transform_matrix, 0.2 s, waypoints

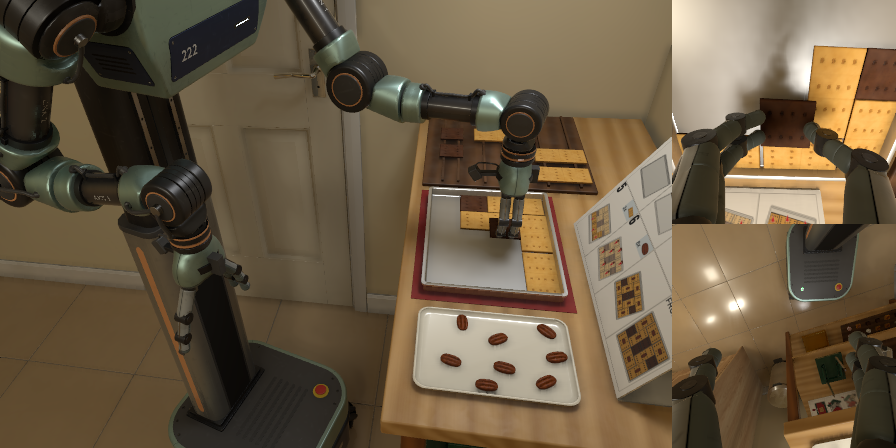R 203 -241 98, 0 0 -100, 0 100 0, 126, tips 0 -75 146, 12 74 147, -12 74 147. L 575 210 56, -1 1 -100, -26 96 1, 39, tips 0 29 146, 12 -27 146, -12 -27 146. Base. Camera 673 -659 728, -38 68 -62, 90 44 -6
right matrix: -1.000 0.000 0.000 0.203 0.000 1.000 -0.001 -0.241 0.000 -0.001 -1.000 0.098; gripper: 0.126; thumb: 0.000 -0.075 0.146; index: 0.012 0.074 0.147; middle: -0.012 0.074 0.147
left matrix: -0.964 -0.265 -0.005 0.575 -0.265 0.964 0.008 0.210 0.003 0.009 -1.000 0.056; gripper: 0.039; thumb: 0.000 0.029 0.146; index: 0.012 -0.027 0.146; middle: -0.012 -0.027 0.146
base: 0.000 0.000 0.000

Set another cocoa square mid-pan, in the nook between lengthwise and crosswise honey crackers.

right matrix: -1.000 0.000 0.000 0.203 0.000 1.000 -0.002 -0.241 0.000 -0.002 -1.000 0.098
left matrix: -0.964 -0.265 0.000 0.579 -0.265 0.964 0.005 0.206 -0.001 0.005 -1.000 0.055; gripper: 0.024; thumb: 0.000 0.024 0.144; index: 0.012 -0.023 0.146; middle: -0.012 -0.023 0.146
